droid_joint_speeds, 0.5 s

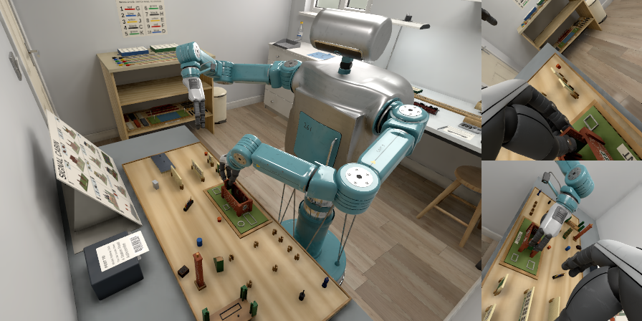R joints 80 57 -46 99 103 -87 -29, 484 -255 233, 0 0 -100, 34 94 0, 96, tips 15 -12 123, 21 106 124, 4 106 125. L joints 86 18 -83 87 95 -57 -29, 479 -47 88, 1 -2 -100, 2 100 -2, 0, tips 14 -40 124, 21 -54 125, 3 -54 126. Torso joints 284. Base. Camera 844 542 680, -46 -66 -59, -84 54 4

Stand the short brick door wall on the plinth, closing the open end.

[0.00, 0.00, 0.00, 0.00, 0.00, 0.00, 0.00, 0.00, 0.000, 0.000, 0.000, 0.000, 0.000, 0.000, 0.000, 0.000, 0.000, -0.06, 0.00, -0.06, -0.03, -0.02, 0.09, -0.06, 1.00, 0.000, 0.000, 0.000, 0.000, 0.000, 0.000, 0.000, 0.000, 0.000, 0.000, 0.000, 0.000, 0.000]
